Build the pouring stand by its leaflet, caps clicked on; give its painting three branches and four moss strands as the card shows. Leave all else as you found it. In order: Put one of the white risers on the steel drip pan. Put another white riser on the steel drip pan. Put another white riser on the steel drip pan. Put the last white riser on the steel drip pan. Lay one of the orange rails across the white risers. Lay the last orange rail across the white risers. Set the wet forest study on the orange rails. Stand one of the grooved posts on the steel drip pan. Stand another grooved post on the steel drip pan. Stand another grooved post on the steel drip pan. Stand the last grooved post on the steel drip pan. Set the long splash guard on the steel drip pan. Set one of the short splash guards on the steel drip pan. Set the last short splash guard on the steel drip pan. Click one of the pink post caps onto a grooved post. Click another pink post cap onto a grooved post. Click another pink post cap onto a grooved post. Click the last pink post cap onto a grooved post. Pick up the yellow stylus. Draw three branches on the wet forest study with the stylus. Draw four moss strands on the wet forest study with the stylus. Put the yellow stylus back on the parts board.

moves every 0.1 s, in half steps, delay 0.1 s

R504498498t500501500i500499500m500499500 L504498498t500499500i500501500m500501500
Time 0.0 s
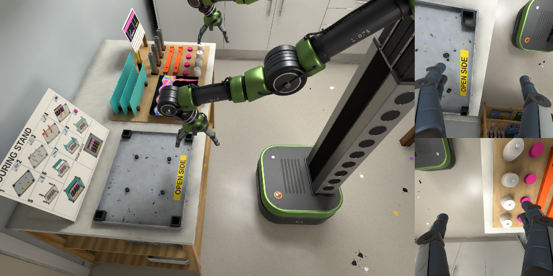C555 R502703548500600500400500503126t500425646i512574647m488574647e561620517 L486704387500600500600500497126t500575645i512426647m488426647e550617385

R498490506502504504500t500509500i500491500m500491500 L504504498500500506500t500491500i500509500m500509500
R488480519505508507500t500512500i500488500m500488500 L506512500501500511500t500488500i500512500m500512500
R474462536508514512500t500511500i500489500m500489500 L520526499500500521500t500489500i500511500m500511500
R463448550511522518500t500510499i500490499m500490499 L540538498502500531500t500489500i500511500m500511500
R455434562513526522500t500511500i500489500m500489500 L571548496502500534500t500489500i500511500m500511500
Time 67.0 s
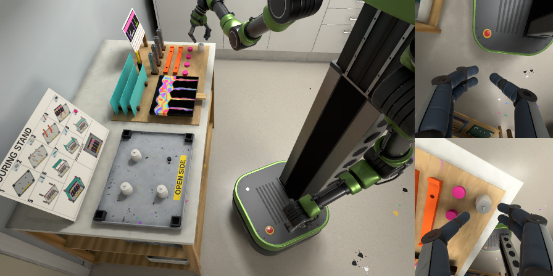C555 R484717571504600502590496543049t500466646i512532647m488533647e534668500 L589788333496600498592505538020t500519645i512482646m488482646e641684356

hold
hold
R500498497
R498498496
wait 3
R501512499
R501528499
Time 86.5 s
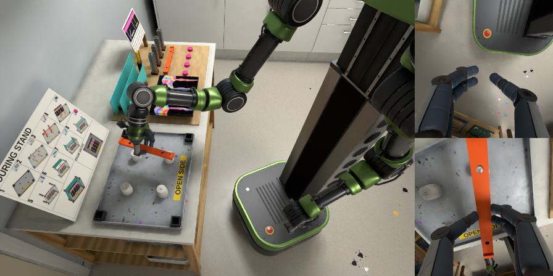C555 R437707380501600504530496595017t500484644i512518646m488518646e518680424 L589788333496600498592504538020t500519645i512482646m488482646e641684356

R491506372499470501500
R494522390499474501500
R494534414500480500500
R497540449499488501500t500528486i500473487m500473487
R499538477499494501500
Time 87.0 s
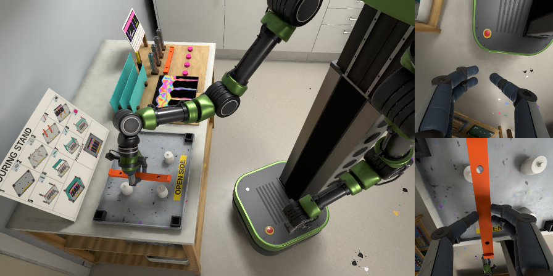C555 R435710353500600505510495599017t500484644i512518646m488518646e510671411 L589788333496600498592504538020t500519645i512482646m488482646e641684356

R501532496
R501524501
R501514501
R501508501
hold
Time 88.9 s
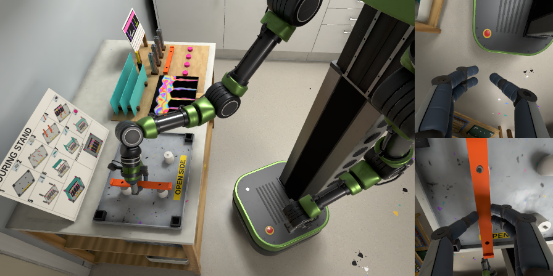C555 R435718351500600504507496600017t500483644i512518646m488518646e510672411 L589788333496600498592505538020t500519645i512482646m488482646e641684356

R501514501
R501516501
R501520501
R501516501
hold
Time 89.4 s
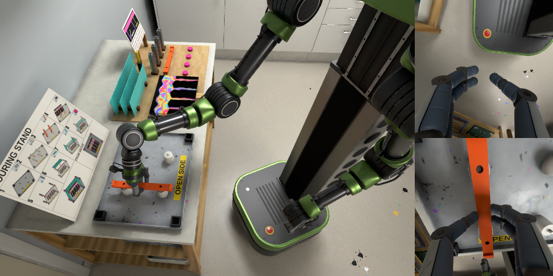C555 R436723351501600505507495600017t500483644i512518646m488518646e510671411 L589788333496600498592504538020t500519645i512482646m488482646e641684356

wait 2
Rt500514495i500485495m500485495
Rt500499500i500499500m500499500
Rt500499500i500501500m500501500
Rt500498500i500503500m500503500
Rt500498500
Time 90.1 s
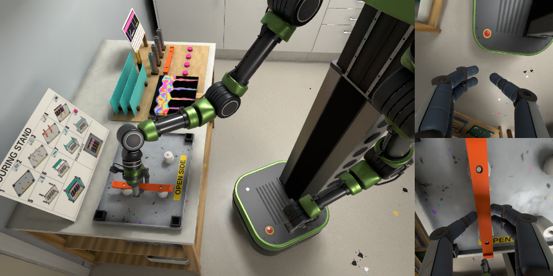C555 R435723351500600505507495600021t500481644i512519646m488519646e510671411 L589788333496600498592505538020t500519645i512482646m488482646e641684356

Ri500502500m500502500
hold
Ri500501500m500501500
Rt500498500i500501500m500501500
R501496501t500498501i500501500m500501500
R501484501t500498501i500501500m500501500
R501464501t500498501
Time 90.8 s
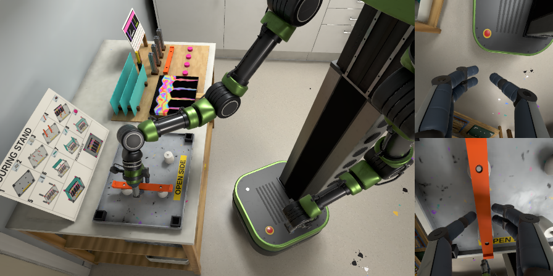C555 R436723351500600505507495600027t500478645i512522646m488522646e510671411 L589788333496600498592505538020t500519645i512482646m488482646e641684356

R501446520499506501500
R503438551499512501500
R505446588500520500500
R504462616500526500500
R505478633500530500500
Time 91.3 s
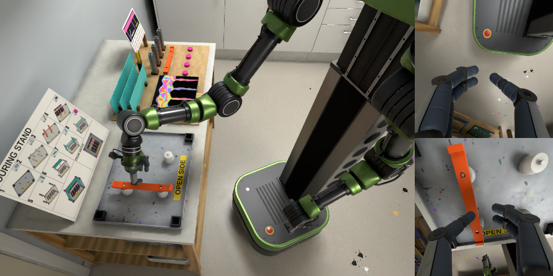C555 R436712363500600504517496598029t500476645i512523646m488523646e514676417 L589788333496600498592505538020t500519645i512482646m488482646e641684356

R505486639499532499500
R505488639499532499500
R505488639501530499500
R504488637501530499500
R505488639500532500500
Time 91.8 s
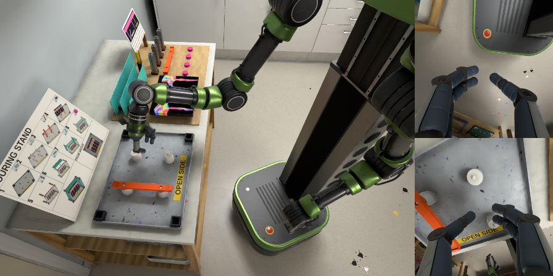C555 R436709391501600503538497593029t500476645i512523646m488523646e520682428 L589788333496600498592505538020t500519645i512482646m488482646e641684356

R505490639500532500500
R505488639501532501500
R505488639501530501500
R504488637500532500500
R505488639500532500500
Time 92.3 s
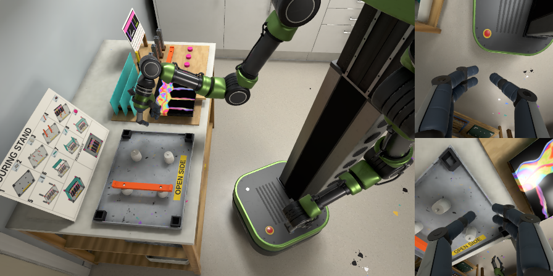C555 R437707424501600501561498579029t500476645i512523646m488523646e526686440 L589788333496600498592505538020t500519645i512482646m488482646e641684356

R505488639500532500500
R505488639501530501500
R504488637501530501500
R504488637503532500500
R507488637501532499500
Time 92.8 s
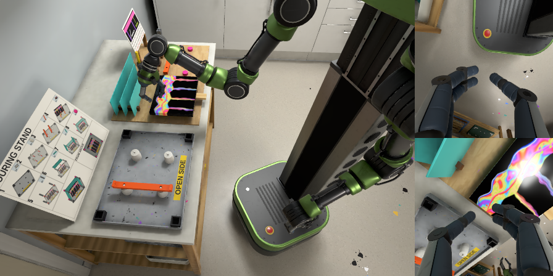C555 R437705455501600501578499563029t500476645i512523646m488523646e527686449 L589788333496600498592505538020t500519645i512482646m488482646e641684356

R507488637500532500500
R507486637501532501500
R505486639501532501500
R505486639501532501500
R505488639501532501500
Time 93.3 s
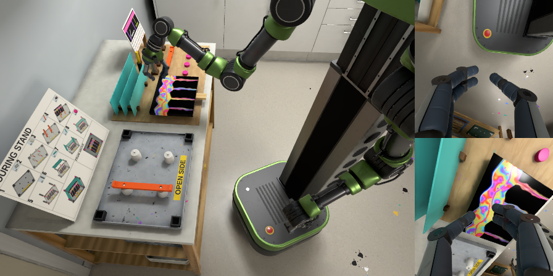C555 R438702485501600500591499542029t500476645i512523646m488523646e524683459 L589788333496600498592505538020t500519645i512482646m488482646e641684356

R507488637501530501500
R507488637501530501500
R505486636501532501500
R505486636501532501500
R506486634501532501500
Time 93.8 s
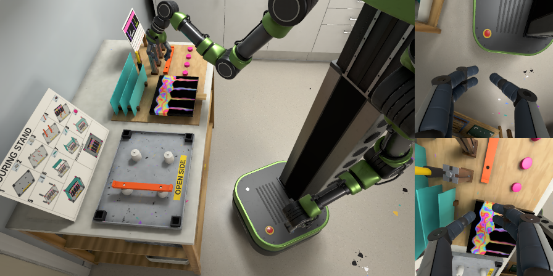C555 R438700512501600500598499521029t500476645i512523646m488523646e521679469 L589788333496600498592505538020t500519645i512482646m488482646e641684356

R507486637501532501500
R507486637501532501500
R506508623501528501500
R506548599501522501500
R505586566501516501500
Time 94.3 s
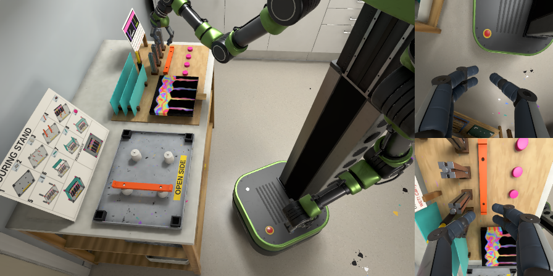C555 R439701544500600499600500497029t500476645i512523646m488523646e516669486 L589788333496600498592505538020t500519645i512482646m488482646e641684356

R505604537
R502596515
R500574503
R501548499
R503526497
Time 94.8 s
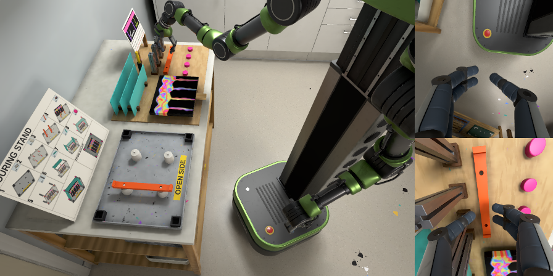C555 R439720549500600500600500493029t500476645i512523646m488523646e518669486 L589788333496600498592505538020t500519645i512482646m488482646e641684356

R503512497
hold
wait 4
R503496497
hold
hold
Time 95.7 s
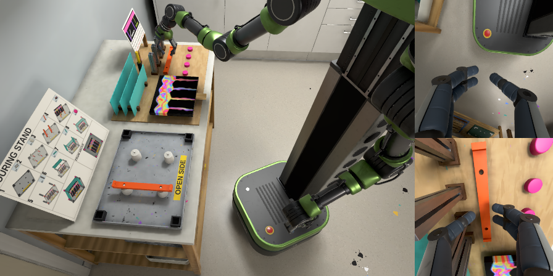C555 R439722549500600500600500493029t500476645i512523646m488523646e518669486 L589788333496600498592505538020t500519645i512482646m488482646e641684356

hold
R501512499
R501526499
R501540499
R504544498
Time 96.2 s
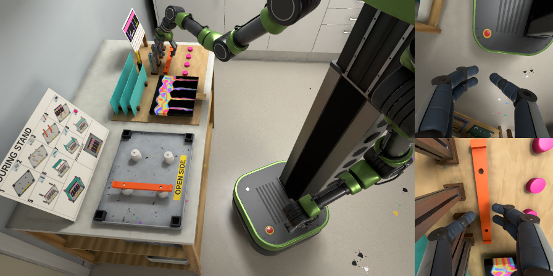C555 R439724548500600500600500493029t500476645i512523646m488523646e518670486 L589788333496600498592505538020t500519645i512482646m488482646e641684356

R504540498
R504532498t500504500i500496500m500496500
R501522499t500505500i500495500m500495500
R501512499t500505500
Rt500505500i500495500m500495500
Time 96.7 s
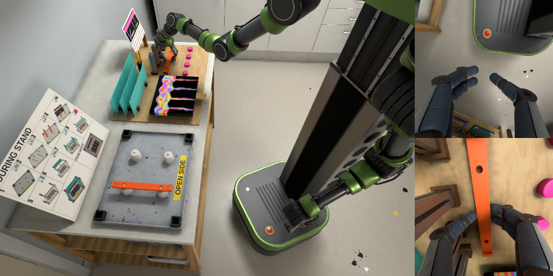C555 R439732548500600500600500493022t500480646i512519647m488519647e518669486 L589788333496600498592505538020t500519645i512482646m488482646e641684356

Rt500505498i500496499m500496499
Rt500518492i500486495m500486495
Rt500529484i500477490m500478490
Rt500532482i500474488m500475488
R501496499m500474488
R501478499t500529484
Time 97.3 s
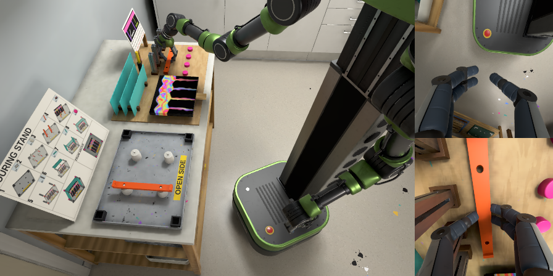C555 R440733548500600500600500493017t500483644i512518646m488518646e518669486 L589788333496600498592505538020t500519645i512482646m488482646e641684356

R501452499i500473488
R500420497
R501396493
R499378489500498500500
R498368482500494500500
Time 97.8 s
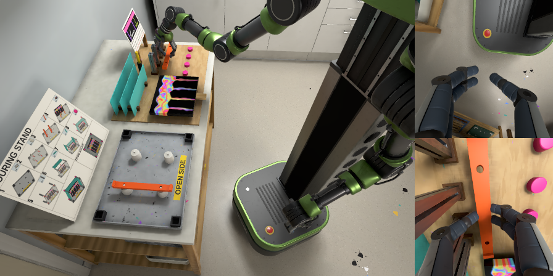C555 R439719548500600500600500493017t500483644i512518646m488518646e518670485 L589788333496600498592505538020t500519645i512482646m488482646e641684356

R496368472500492500500
R492372458500488500500
R486384437499482499500
R482402417500476497500
R478436395500470497500
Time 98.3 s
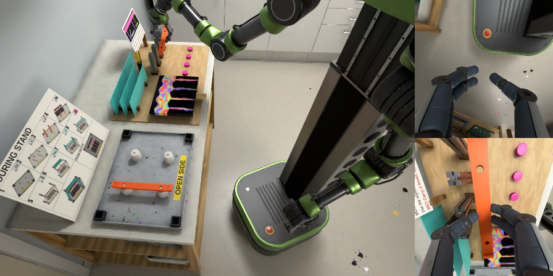C555 R437692539499600501600501502017t500483644i512518646m488518646e514668484 L589788333496600498592505538020t500519645i512482646m488482646e641684356

R473470380500464497500
R471496370499462499500
R474510367499460499500
R479516367499462499500
R482518366499462499500
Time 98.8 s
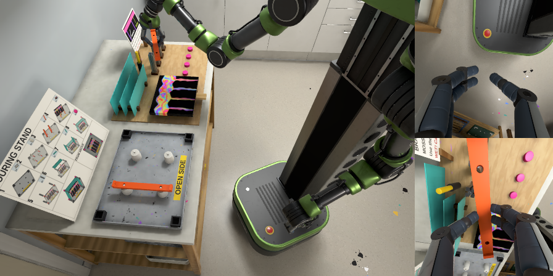C555 R431688513501600501596499529017t500483644i512518646m488518646e512672474 L589788333496600498592504538020t500519645i512482646m488482646e641684356

R484518368499462499500
R487518368500462500500
R491518366500462500500
R494518366500462500500t500528485i500473487m500473487
R496518366499462499500
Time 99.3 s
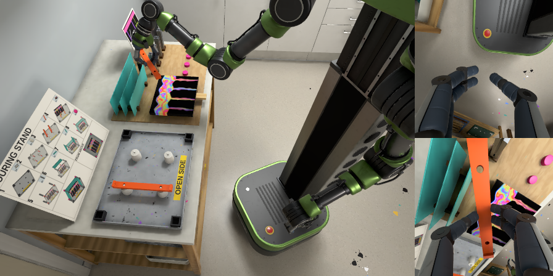C555 R428692487501600502585498553017t500484644i512518646m488518646e512676464 L589788333496600498592504538020t500519645i512482646m488482646e641684356

R499516365499462499500
R504516367500462500500
R506516366500462500500
R509518366500464500500
R512516366500464500500
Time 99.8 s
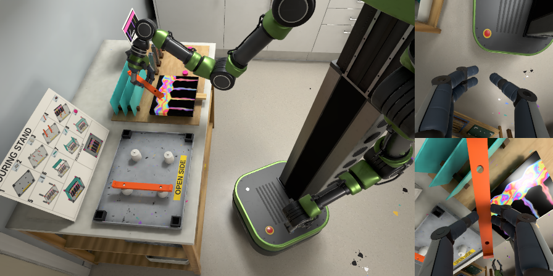C555 R428696457501600502566498575017t500483644i512518646m488518646e514679452 L589788333496600498592504538020t500519645i512482646m488482646e641684356

R515518366501464499500
R518518366500464497500
R519516367499464499500
R521516368500464500500
R523518368500464500500
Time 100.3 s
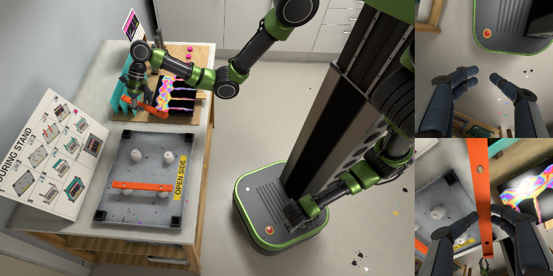C555 R430700428501600504543496590017t500483644i512518646m488518646e515681442 L589788333496600498592504538020t500519645i512482646m488482646e641684356

R525520370500464500500
R526524371500466500500
R525530375500466500500
R523540392500472500500
R518546417497478500500
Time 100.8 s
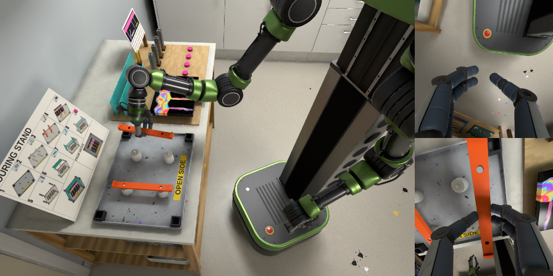C555 R435706399500600505518495598017t500483644i512518646m488518646e517681431 L589788333496600498592504538020t500519645i512482646m488482646e641684356

R513546450497486500500
R507540477
R504532493
R503524500
R501514501
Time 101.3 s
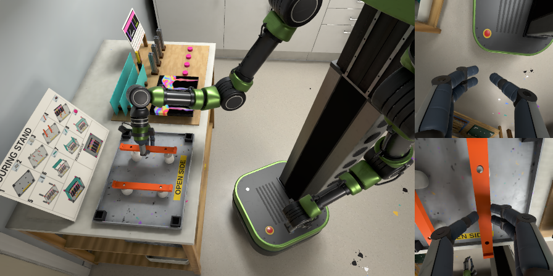C555 R438715388500600504507496600017t500483644i512518646m488518646e518681428 L589788333496600498592505538020t500519645i512482646m488482646e641684356

R501508501t500528486i500472486
hold
hold
hold
hold
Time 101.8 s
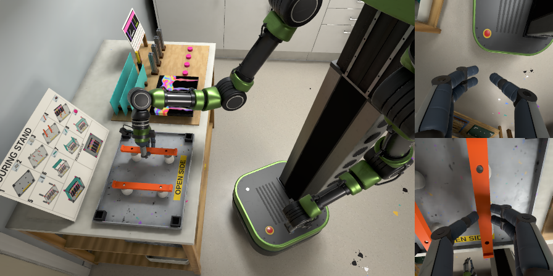C555 R438718388500600504507496600017t500483644i512518646m488518646e519682428 L589788333496600498592505538020t500519645i512482646m488482646e641684356

hold
R501498501
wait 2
R504500504
R509502505
R507508504
R506512502
R501514501
R501516501501502499500
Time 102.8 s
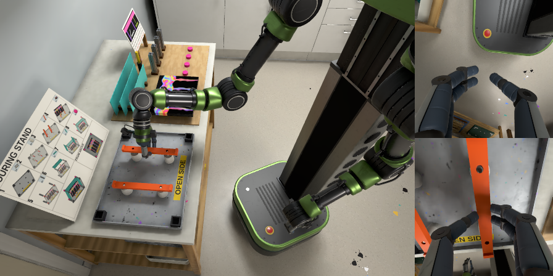C555 R438719388500600504507496600017t500483644i512518646m488518646e520682429 L589788333496600498592505538020t500519645i512482646m488482646e641684356

R501518501
R503518500
R503514500
Rt500527487m500472486
hold
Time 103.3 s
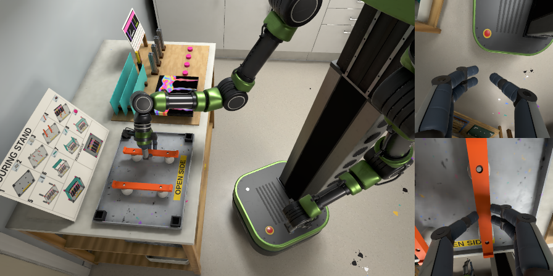C555 R438723389501600504508496600017t500483644i512517646m488518646e520683429 L589788333496600498592504538020t500519645i512482646m488482646e641684356

hold
Rt500515494i500486494m500485494
Rt500501500i500500501m500500501
Rt500499500i500501500m500502500
Rt500498500i500503500m500503500
Rt500498500
hold
Rt500499500i500501500m500501500
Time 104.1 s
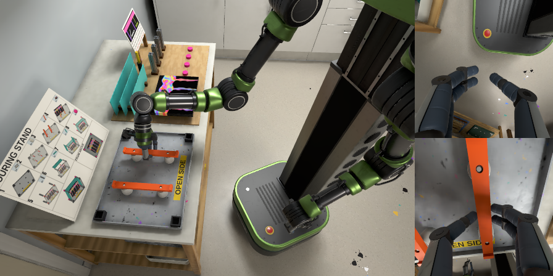C555 R438723388501600505508495600023t500480644i512520646m488520646e521683429 L589788333496600498592504538020t500519645i512482646m488482646e641684356

hold
Ri500501500m500501500
Rt500498500i500501500m500501500
R501486501t500500501i500499500m500499500
R501466501t500505499i500495499m500495499
R500438500500500503500t500501500i500499500m500498500
R497414497499500507500t500507498i500494499m500494499
